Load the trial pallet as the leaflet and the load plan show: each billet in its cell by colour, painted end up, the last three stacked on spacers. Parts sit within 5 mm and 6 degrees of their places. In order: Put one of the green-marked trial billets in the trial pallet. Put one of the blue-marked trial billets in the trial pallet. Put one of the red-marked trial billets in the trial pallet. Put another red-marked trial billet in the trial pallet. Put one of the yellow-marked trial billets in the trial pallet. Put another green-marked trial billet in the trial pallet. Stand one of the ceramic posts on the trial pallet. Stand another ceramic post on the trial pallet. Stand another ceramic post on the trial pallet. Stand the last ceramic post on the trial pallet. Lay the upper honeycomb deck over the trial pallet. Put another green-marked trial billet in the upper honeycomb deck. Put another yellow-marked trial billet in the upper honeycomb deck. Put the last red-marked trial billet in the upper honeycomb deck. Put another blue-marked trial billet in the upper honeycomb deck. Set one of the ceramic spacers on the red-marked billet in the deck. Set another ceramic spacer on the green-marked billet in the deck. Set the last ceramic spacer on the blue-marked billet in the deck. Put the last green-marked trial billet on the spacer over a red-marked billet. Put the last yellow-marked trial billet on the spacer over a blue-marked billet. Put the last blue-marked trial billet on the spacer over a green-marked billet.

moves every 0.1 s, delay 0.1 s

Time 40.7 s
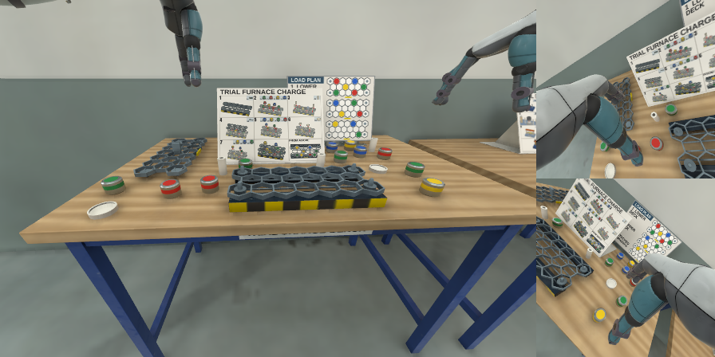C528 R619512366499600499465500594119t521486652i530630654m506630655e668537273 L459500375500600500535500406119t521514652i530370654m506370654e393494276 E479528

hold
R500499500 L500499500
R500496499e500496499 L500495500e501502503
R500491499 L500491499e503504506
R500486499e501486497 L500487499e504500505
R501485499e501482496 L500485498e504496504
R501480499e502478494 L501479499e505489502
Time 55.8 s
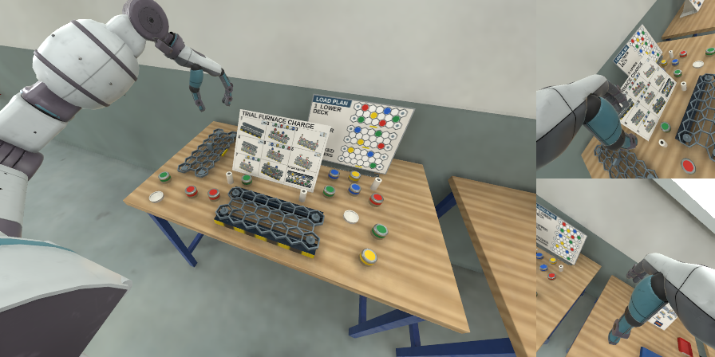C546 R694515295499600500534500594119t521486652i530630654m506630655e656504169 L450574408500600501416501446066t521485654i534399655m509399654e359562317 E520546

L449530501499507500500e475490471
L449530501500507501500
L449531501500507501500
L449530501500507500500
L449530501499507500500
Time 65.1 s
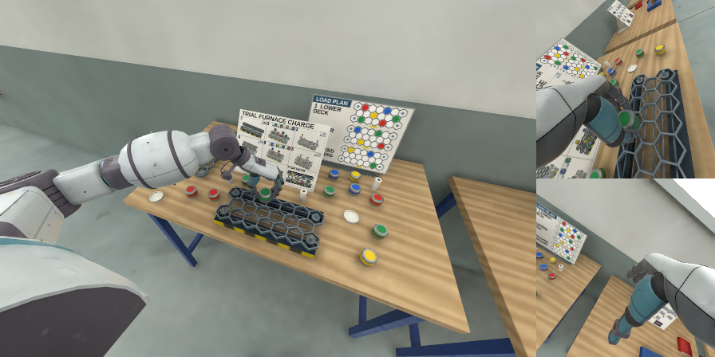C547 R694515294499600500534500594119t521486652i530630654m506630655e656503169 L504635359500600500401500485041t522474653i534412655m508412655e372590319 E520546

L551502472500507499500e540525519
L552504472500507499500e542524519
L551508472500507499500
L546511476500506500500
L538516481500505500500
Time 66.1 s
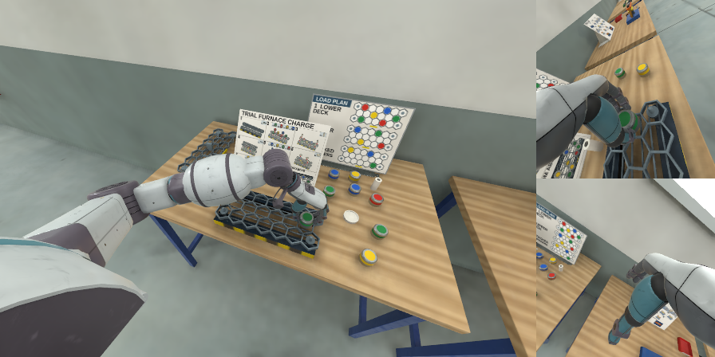C547 R694515294499600500534500594119t521486652i530630654m506630655e656504169 L536646341500600500400500500041t522474653i534412655m508412655e399608327 E520546

hold
hold
L500500498
L500502496
L500504497
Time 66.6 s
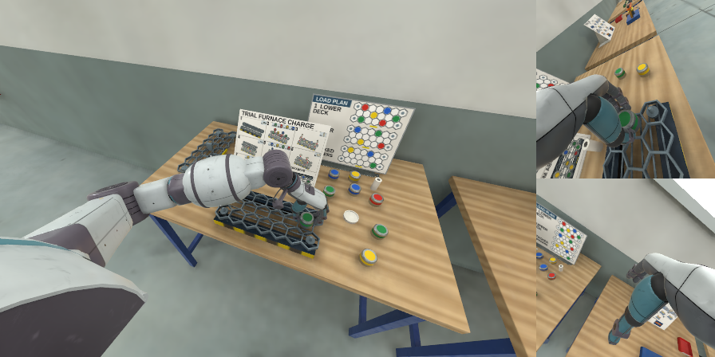C547 R694515294499600500534500594119t521486652i530630654m506630655e656504169 L536647341501600500400501500041t522474653i534412655m508412655e399608327 E520546

L500505499
L500507500
L500508499
L500506499
L500504500t501480496i498511498m501510497
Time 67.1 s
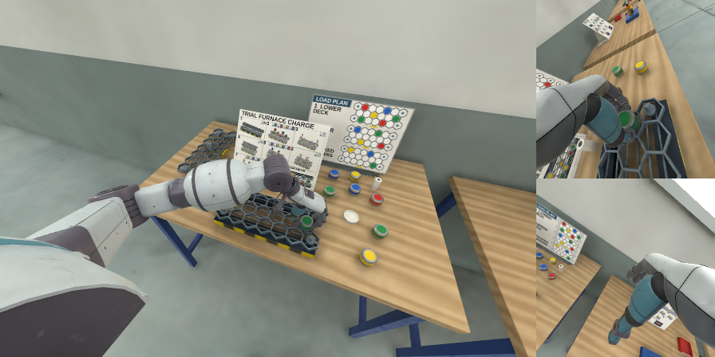C547 R694515294499600500534500594119t521486652i530630654m506630655e656504169 L536651340501600500400501500041t522474653i534412655m508412655e399610326 E520546

L500502500t500493499i499504499m500503499
L500501500t500501500i500499500m499500500
L500501500500500501500m499499500
Li500499500m500499500
Lt500501500i500499500
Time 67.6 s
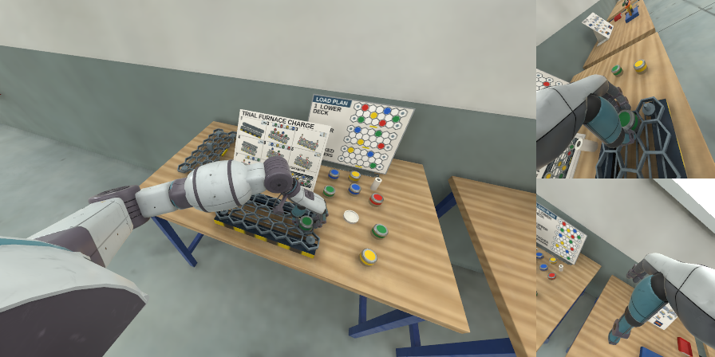C546 R694515294499600500534500594119t521486652i530630654m506630655e656504170 L537651341500600500400500500045t521476654i534410655m508410655e399610326 E520546

Lt500502500i500497500m500497500
Lt500506500i500493500m500493500
Lm501493500
Lt500503500i500497500m501497500
L500500500
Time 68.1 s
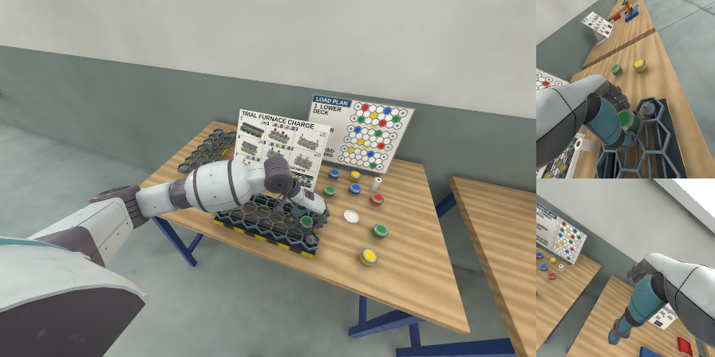C546 R694515294499600500534500594119t521486652i530630654m506630655e656504169 L537652341500600500400500500058t521481654i534404655m509403655e399610326 E520546

L500496500t500499500
L500489500
L501478502
L504469503
L513467511500498500500t500503500i500497500m500497500
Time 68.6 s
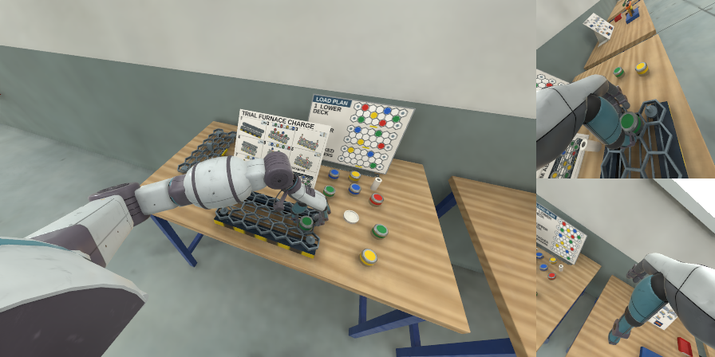C546 R694515294499600500534500594119t521486652i530630654m506630655e656504169 L538642341500600500400500500056t521480654i534404655m509404655e400607328 E520546

L526473522500497500500t500505500i500495500m500495500
L537484531500496500500
L545493536500496500500
L548499538500495500500
L549501537500496500500e550497515
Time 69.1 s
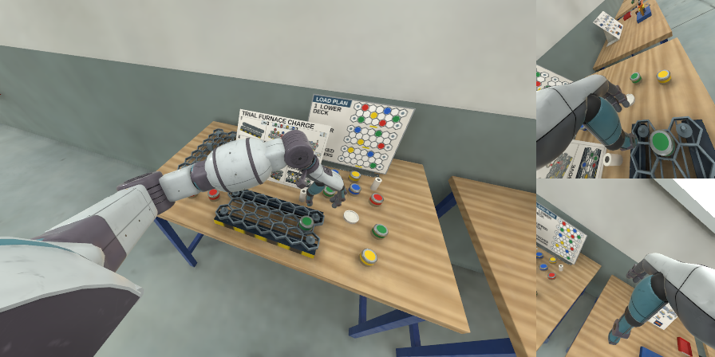C547 R694515294499600500534501594119t521486652i530630654m506630655e656503169 L555636356500600499400500493066t521485654i534399655m509399655e420606337 E520546

L548503536501496500500
L548503537502496499500
L548506536501497499500
L548507537501497499500
L548509537501496499500
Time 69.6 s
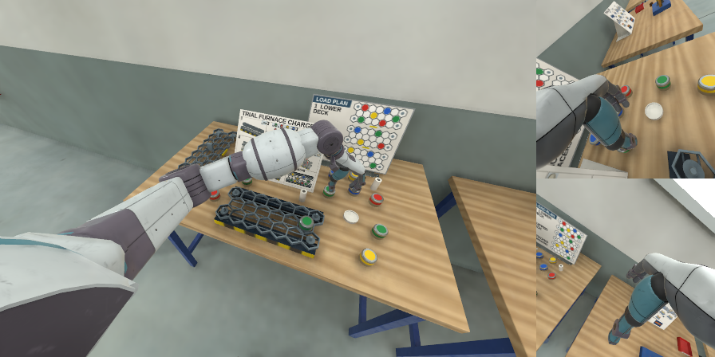C546 R694515295499600500534500594119t521486652i530630654m506630655e656503170 L579638374500600499401500488066t521485654i534399655m509399655e446604342 E520546

L548512537502496500500
L543516533502497500500
L534523526502497499500
L521526517
L510523509
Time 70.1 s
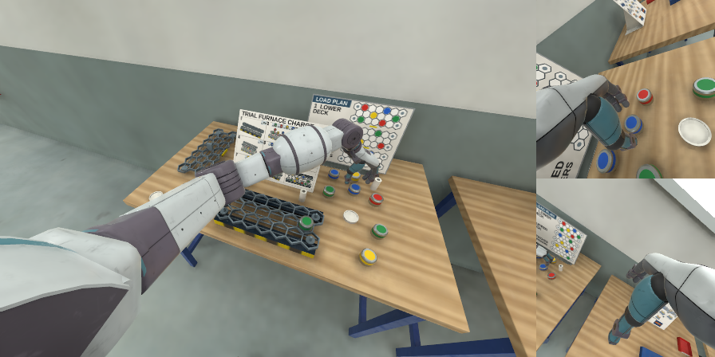C546 R694516295499600500534500594119t521486652i530630654m506630655e656503170 L598648388500600499401499483066t521485654i534399655m509399655e469602342 E520546

L502513504
hold
L499502500
hold
hold
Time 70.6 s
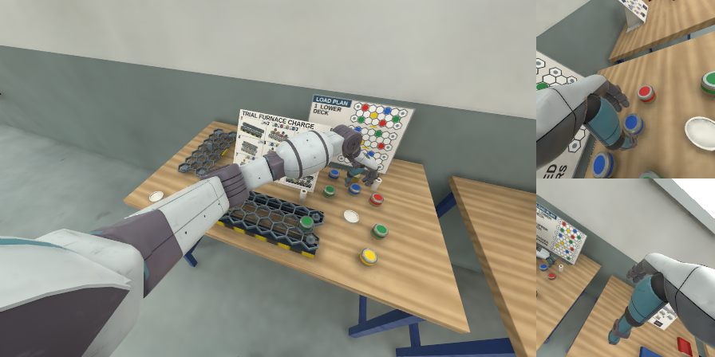C546 R694515295499600500534500594119t521486652i530630654m506630655e656504170 L599651389500600500402500483066t521485654i534399655m509399655e470603341 E520546

hold
hold
L501506500e501499501
L502513500t500497500i500502500m500502500
L502518500t500494500i500505500m500506500
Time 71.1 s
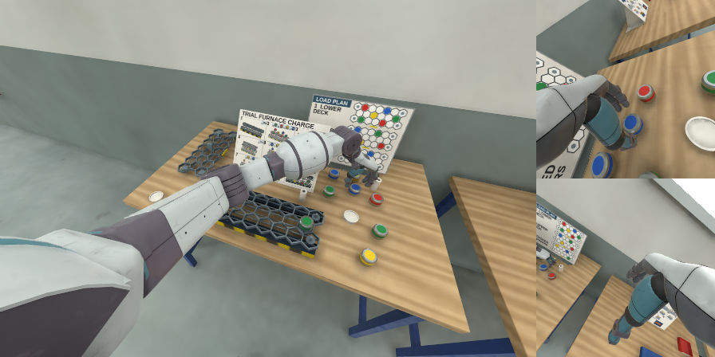C546 R694515295499600500534500594119t521486652i530630654m506630655e656504170 L599653389500600500402500483065t521485654i534399655m509399655e470603341 E520546

L501518500t500494500
L500515500t500495500i500505500m500506500
L499511500t500496500i500506500m500506500
L500506500t500496500i500506500m500506500
Lt500496500i500506500m500506500
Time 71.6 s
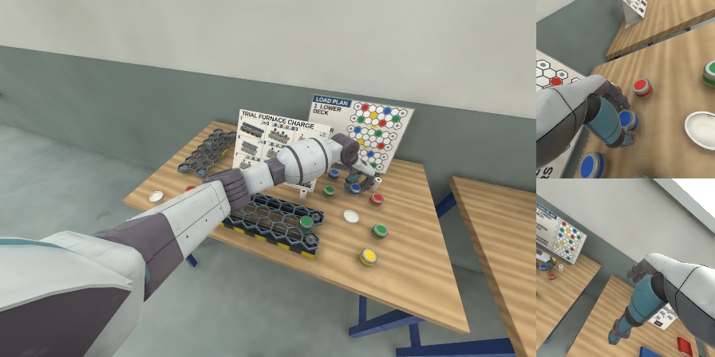C546 R694515295499600500534500594119t521486652i530630654m506630655e656504169 L599660389500600500402500483048t521477654i534408655m509409655e471606339 E520546

Lt500496500i500506500m500502500
Lt500500499i499502500
Lt501490498i499505499m500505498
Lt501480496i499509498m500510497
Lt502473494i499513497m500513496
Lt502475494
Lt502474494i498514497m499514496
L500496500
L500490500
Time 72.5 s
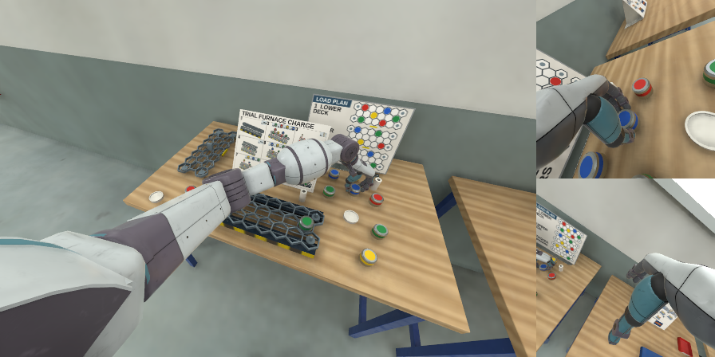C546 R694515295499600500534500594119t521486652i530630654m506630655e656504169 L599660389500600500402500483041t521473653i534412655m509412655e471606339 E520546

L497479498
L492466496
L481461491
L468464485
L457472482e452499506
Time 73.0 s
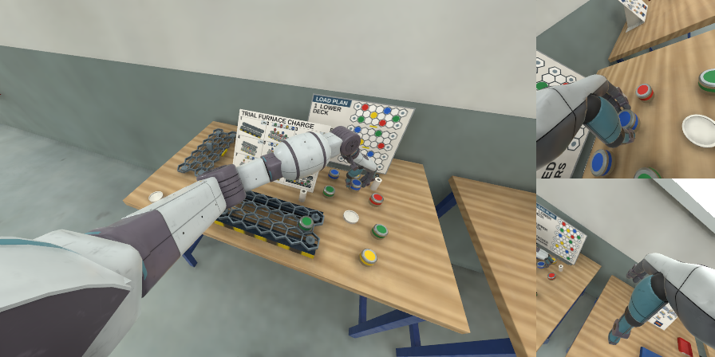C547 R694515294499600500534500594119t521486652i530630654m506630655e656504169 L594648387500600501402501482041t521474653i534412655m508412655e461604342 E520546

L451479481499501500500e447500503
L449484481e447501500
L448487480e447502497
L448490480e447501495
L447491481
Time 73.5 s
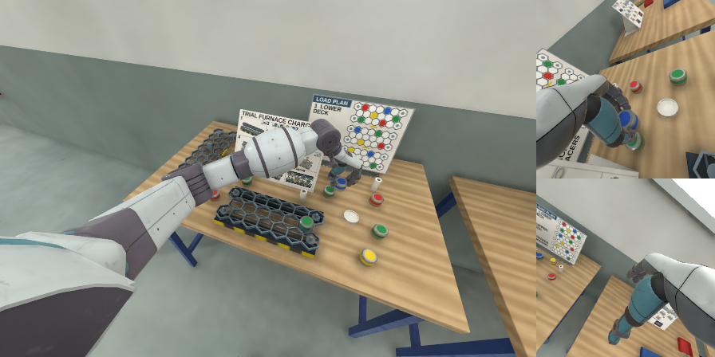C547 R694516295499600500534500594119t521486652i530630654m506630655e656504169 L570639377501600501401501483041t521474653i534412655m508412655e434605341 E520546

L447491482
L446493481
L447495481
L447497482499500501500
L447500482
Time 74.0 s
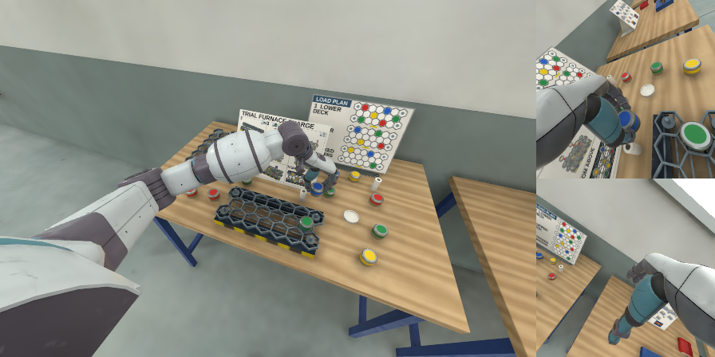C547 R694515295499600500534500594119t521486652i530630654m506630655e656504169 L544636368501600501401501483041t521474653i534412655m508412655e408603334 E520546

L448504482
L454511484
L465519488
L478521492
L490517496499499501500
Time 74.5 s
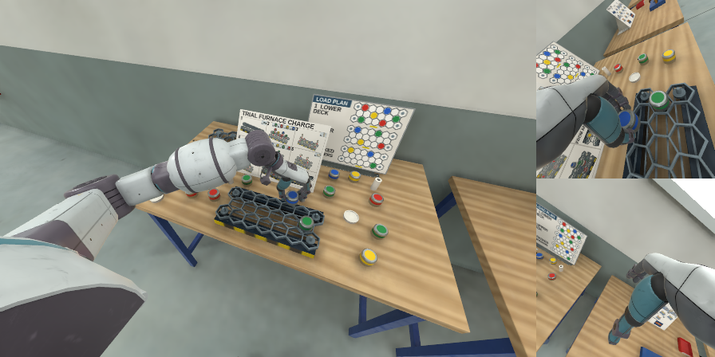C546 R694515295499600500534500594119t521486652i530630654m506630655e656504170 L521644361501600501401501483041t521474653i534412655m508412655e388602324 E520546

L497510499
hold
hold
hold
hold
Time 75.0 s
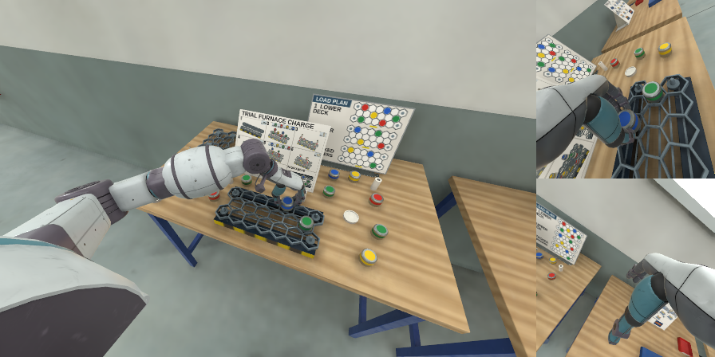C547 R694515295499600500534500594119t521486652i530630654m506630655e656504169 L520647360500600500402500482041t521474653i534412655m508412655e387602323 E520546

hold
L501502499
L502506499
L501509499
L500508500
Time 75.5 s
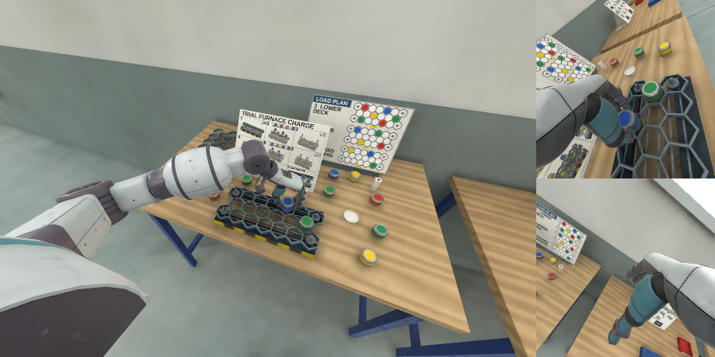C547 R694516295499600500534500594119t521486652i530630654m506630655e656504169 L521649360500600500402500482041t521474653i534412655m508412655e387604323 E520546

L500506500
L500505499t501480496i499510498m500510497
L500502499t500493499i500504499m500503499
L500501500t500501500i500499500m500499500
L500501500
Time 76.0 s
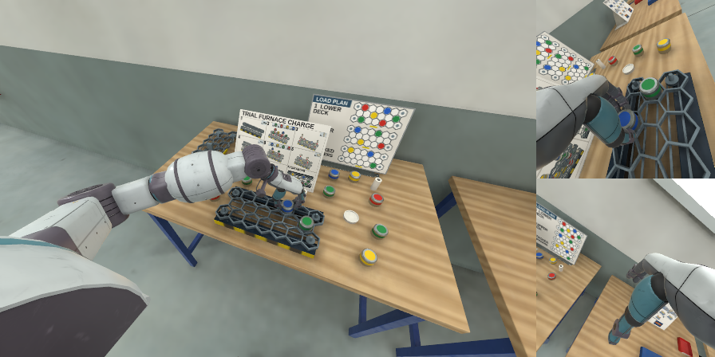C546 R694515295499600500534500594119t521486652i530630654m506630655e656504170 L521652360500600500402500482043t521475653i534411655m508412655e387604322 E520546

Li500499500m500499500
Lt500500499i500499500m500499500
Lt500502500i500497500m500497500
Lt500506500i500493500m500493500
hold
Lt500503500i500497500
Lt501500500
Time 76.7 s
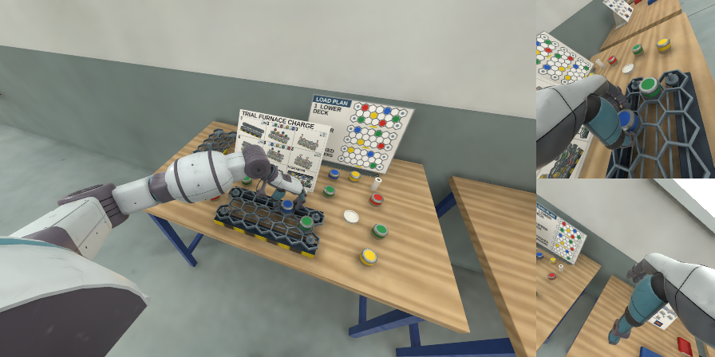C546 R694516295499600500534500594119t521486652i530630654m506630655e656504170 L521652360500600500402500482058t521481653i534404655m508404655e387605322 E520546

L500496500t500499500e498495502
L500490500m501500499
L499480501
L496471500
L486467503t500503500i500497500m500497500
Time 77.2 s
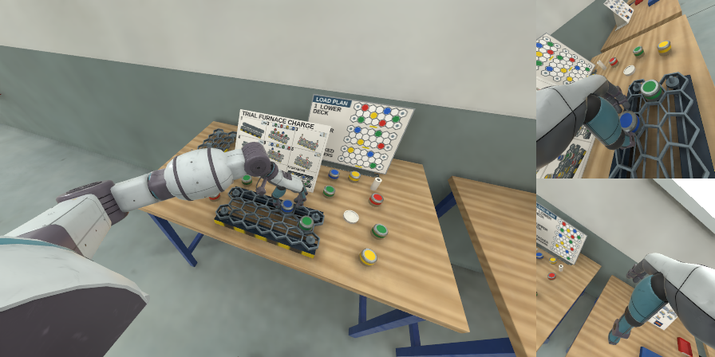C546 R694516295499600500534500594119t521486652i530630654m506630655e656504170 L520647360500600500402500482057t521481653i534404655m509404654e387601324 E520546

L471472507t500505500i500495499m500495500
L456482510
L447490512i500498500
L444495513500499500500
L444498514
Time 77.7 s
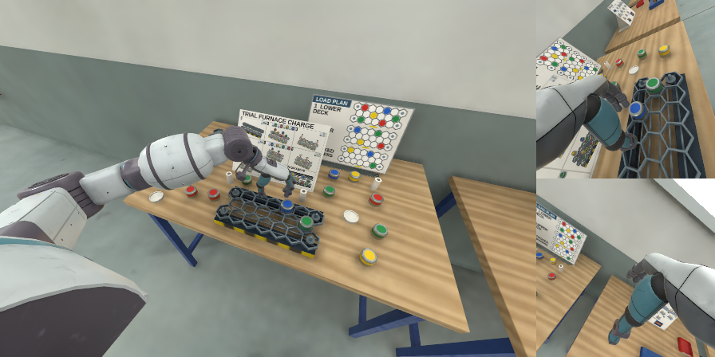C546 R694516295499600500534500594119t521486652i530630654m506630655e656504170 L502636365500600500402500482066t521485653i534399654m509399654e370589317 E520546

L444500514
L444501515499500500500
L444502515
L444503515
L444504515
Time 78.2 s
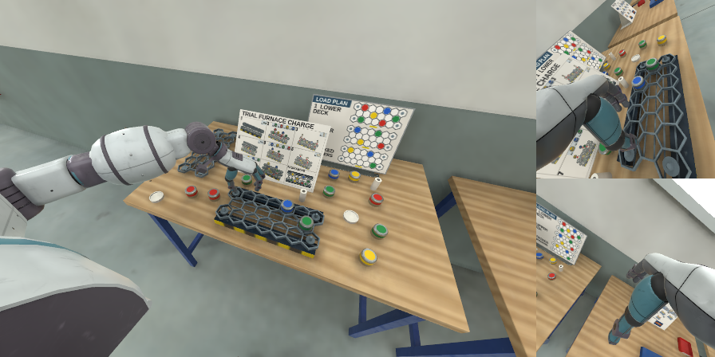C546 R694516295499600500534500594119t521486652i530630654m506630655e656504170 L471637373500600500402501482066t521485653i534399655m509399654e353575305 E520546

L444504515
L444504515e481470482
L444504515
L444505514
L445507514
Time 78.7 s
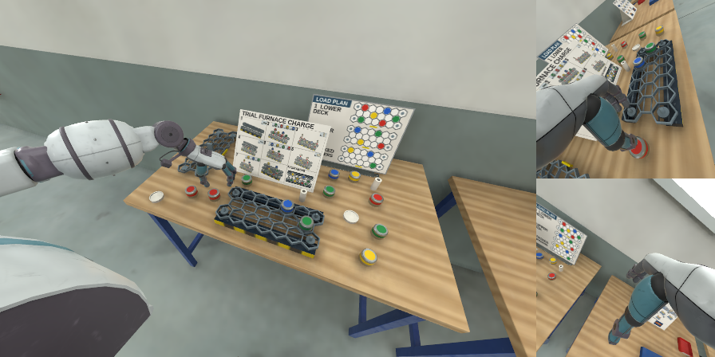C546 R694516295499600500534500594119t521486652i530630654m506630655e656504170 L443639380501600500402501482066t521485653i534399655m509399654e344561296 E520546

L445508515
L445512514500501501500
L452517512
L462522509
L476523505
